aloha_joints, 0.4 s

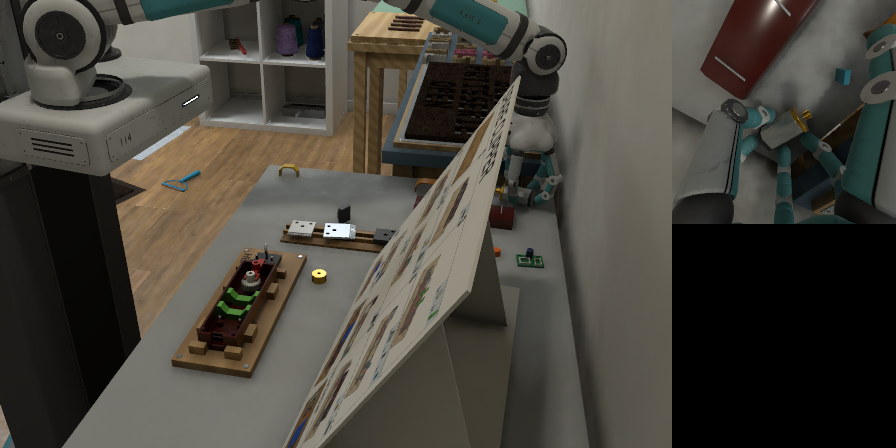R joints -27 70 46 0 64 -55, 712 326 825, 0 0 -100, 15 99 0, 45, tips 0 -31 146, 111 -36 129, 18 25 147, -18 25 146, -41 -13 147. Torso joints 670. Base. Camera 770 -790 1364, -30 81 -50, 94 34 0
[-0.463, 1.227, 0.795, -0.001, 1.116, -0.962, 0.29, 0.000, -0.031, 0.146, 0.111, -0.036, 0.129, 0.018, 0.025, 0.147, -0.018, 0.025, 0.146, -0.041, -0.013, 0.147, 0.670, 0.000, 0.000, 0.000]

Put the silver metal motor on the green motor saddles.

[-0.462, 1.226, 0.794, -0.001, 1.118, -0.962, 0.29, 0.000, -0.031, 0.146, 0.111, -0.036, 0.129, 0.018, 0.025, 0.146, -0.018, 0.025, 0.146, -0.041, -0.014, 0.147, 0.670, 0.000, 0.000, 0.000]
